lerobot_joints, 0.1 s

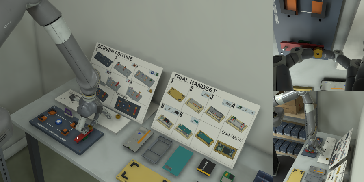R joints -4 59 -30 111 55 33 -70, 503 -179 48, 0 0 -100, 98 -21 0, 18, tips 0 -23 157, 30 113 166, 0 18 159, -30 113 166. Torso joints 905. Base. Camera -378 -623 964, 79 21 -58, 31 -95 8
{"j1.pos": -4.3, "j2.pos": 59.0, "j3.pos": -30.2, "j4.pos": 111.3, "j5.pos": 55.4, "j6.pos": 33.2, "j7.pos": -69.6, "grip.pos": 12, "thumb_x.pos": 0.0, "thumb_y.pos": -22.9, "thumb_z.pos": 157.4, "index_x.pos": 30.3, "index_y.pos": 112.6, "index_z.pos": 166.5, "middle_x.pos": 0.0, "middle_y.pos": 18.1, "middle_z.pos": 159.4, "ring_x.pos": -30.3, "ring_y.pos": 112.8, "ring_z.pos": 166.2, "t1.pos": 905.5, "forward.pos": 0.0, "left.pos": 0.0, "turn_left.pos": 0.0}

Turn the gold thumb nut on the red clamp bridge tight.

{"j1.pos": -8.0, "j2.pos": 61.0, "j3.pos": -34.8, "j4.pos": 111.3, "j5.pos": 59.5, "j6.pos": 37.5, "j7.pos": -50.3, "grip.pos": 2, "thumb_x.pos": 0.0, "thumb_y.pos": -11.5, "thumb_z.pos": 152.0, "index_x.pos": 30.3, "index_y.pos": 104.5, "index_z.pos": 171.5, "middle_x.pos": 0.0, "middle_y.pos": 0.2, "middle_z.pos": 149.5, "ring_x.pos": -30.3, "ring_y.pos": 104.8, "ring_z.pos": 171.2, "t1.pos": 905.6, "forward.pos": 0.0, "left.pos": 0.0, "turn_left.pos": 0.0}
